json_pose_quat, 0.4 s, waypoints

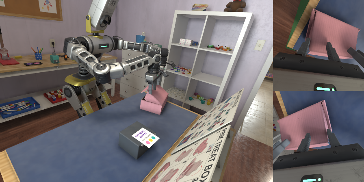R 527 -69 147, 5 16 -99, -8 -98 -17, 51. L 522 84 147, 6 -16 -99, 13 -98 17, 51. Base. Camera 737 -869 494, -33 85 -41, 91 41 11
{"right": {"position": [0.527, -0.069, 0.147], "rotation": [0.083, -0.995, 0.041, -0.022], "gripper": 0.051}, "left": {"position": [0.522, 0.084, 0.147], "rotation": [0.082, 0.994, 0.067, 0.025], "gripper": 0.051}, "base": [0.000, 0.000, 0.000]}

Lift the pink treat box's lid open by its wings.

{"right": {"position": [0.547, -0.064, 0.167], "rotation": [0.083, -0.990, 0.049, 0.105], "gripper": 0.050}, "left": {"position": [0.544, 0.080, 0.167], "rotation": [0.085, 0.989, 0.074, -0.100], "gripper": 0.050}}
